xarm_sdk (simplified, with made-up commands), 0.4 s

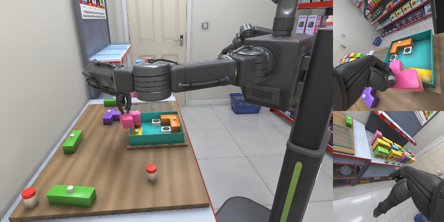R 417 -336 242, 0 0 -100, 100 0 0, 81, tips 13 -10 103, 18 89 104, 3 90 105, -11 90 102, -24 88 86. L 488 382 148, 0 0 -100, -5 100 0, 6, tips 12 -29 104, 20 -48 106, 4 -48 105, -8 -35 47, -18 -35 43. Base. Camera -174 853 490, 62 -68 -40, -74 -67 -2
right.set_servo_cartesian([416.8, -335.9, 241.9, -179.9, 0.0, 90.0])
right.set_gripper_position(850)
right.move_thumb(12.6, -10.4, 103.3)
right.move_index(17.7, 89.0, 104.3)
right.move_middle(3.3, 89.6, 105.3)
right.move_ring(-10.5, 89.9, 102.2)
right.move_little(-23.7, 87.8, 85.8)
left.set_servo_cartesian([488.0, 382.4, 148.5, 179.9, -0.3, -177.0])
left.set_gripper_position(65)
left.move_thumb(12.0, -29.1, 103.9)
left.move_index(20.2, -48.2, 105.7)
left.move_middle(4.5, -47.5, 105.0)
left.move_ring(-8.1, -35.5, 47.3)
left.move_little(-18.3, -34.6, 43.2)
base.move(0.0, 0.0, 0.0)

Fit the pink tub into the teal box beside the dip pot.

right.set_servo_cartesian([417.1, -335.5, 241.9, -179.9, 0.1, 90.0])
right.move_thumb(12.5, -10.3, 103.3)
left.set_servo_cartesian([488.0, 382.8, 148.3, 179.9, -0.3, -177.0])
left.set_gripper_position(0)
left.move_thumb(14.4, -42.5, 98.6)
left.move_index(18.2, -38.2, 101.7)
left.move_middle(4.4, -40.5, 101.8)
left.move_ring(-9.1, -36.5, 46.3)
left.move_little(-18.0, -34.6, 43.2)
base.move(-35.1, 43.7, -12.0)
